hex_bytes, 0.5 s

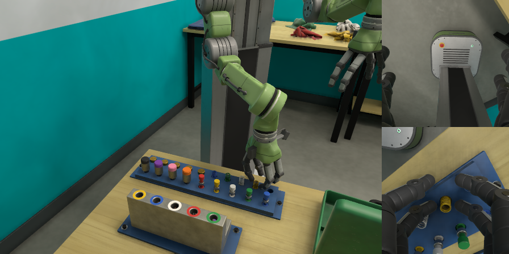R 201 554 631, 7 100 5, 55 0 -83, 23, tips 18 -19 147, 18 19 147, -18 20 147, -18 -19 147. L 476 312 773, 0 100 0, -92 0 -39, 126, tips 18 74 147, 18 -74 147, -18 -74 147, -18 74 147. Base. Camera 595, 0 51 86, 100 1 0

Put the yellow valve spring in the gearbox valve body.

7F37F880A800800800DF880083F7FF8007BC8008007BD8018008387FF800800800800800800000800800800800800800800800800800800800800800800
